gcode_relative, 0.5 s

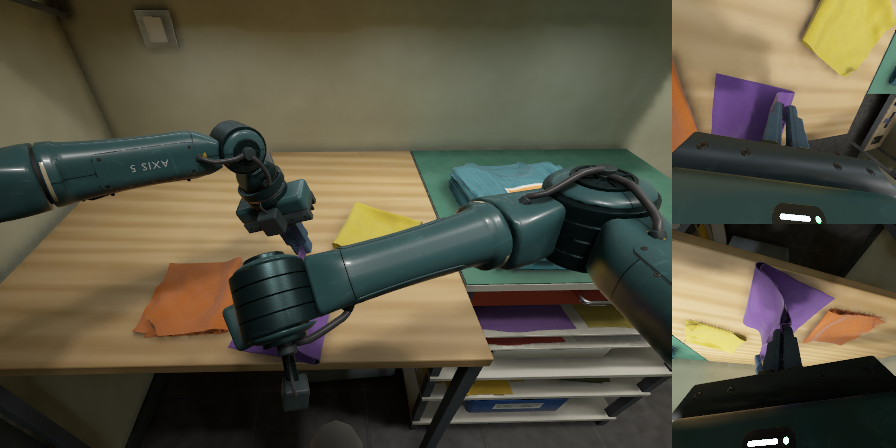R 389 75 907, 53 12 -84, -44 88 -15, 3. L 530 60 900, 6 -35 -94, -9 -94 34, 7. Base. Head 0 40. Camera 114 0 1298, 77 0 -64, 0 -100 0

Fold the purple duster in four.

T1 G91 G1 X2.2 Y23.9 Z-15.6 A-8.4 B-1.0 C12.9 S0.0
T2 G91 G1 X2.1 Y20.8 Z-15.1 A-2.1 B0.7 C-0.1 S7.4
